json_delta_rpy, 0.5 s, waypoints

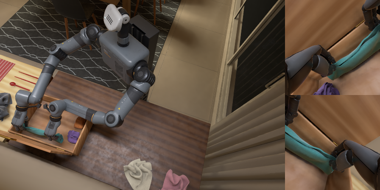R 759 -160 907, 18 0 -98, 87 47 16, 2, tips 18 43 121, 25 61 125, 6 61 125, -13 53 121. L 662 7 905, 14 8 -99, -87 -47 -16, 0, tips 18 -43 121, 25 -59 125, 6 -57 124, -13 -52 121. Base. Camera 518 548 2074, -36 -27 -89, -71 70 8

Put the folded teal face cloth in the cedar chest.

{"right": {"position": {"x": -15.1, "y": -8.1, "z": -45.9}, "rotation": {"roll": -5.3, "pitch": 9.0, "yaw": -0.4}, "grip": 0.00, "thumb": {"thumb_x": 2.7, "thumb_y": 22.2, "thumb_z": -11.1}, "index": {"index_x": -2.0, "index_y": -19.7, "index_z": -7.9}, "middle": {"middle_x": 0.0, "middle_y": -10.5, "middle_z": -4.7}, "ring": {"ring_x": -0.2, "ring_y": 0.8, "ring_z": 0.0}}, "left": {"position": {"x": -15.7, "y": -8.4, "z": -46.7}, "rotation": {"roll": -4.9, "pitch": 9.2, "yaw": -0.4}, "thumb": {"thumb_x": 3.0, "thumb_y": -24.8, "thumb_z": -11.9}, "index": {"index_x": -2.0, "index_y": 18.6, "index_z": -8.0}, "middle": {"middle_x": 0.0, "middle_y": 8.3, "middle_z": -4.0}, "ring": {"ring_x": -0.2, "ring_y": -0.7, "ring_z": -0.1}}}
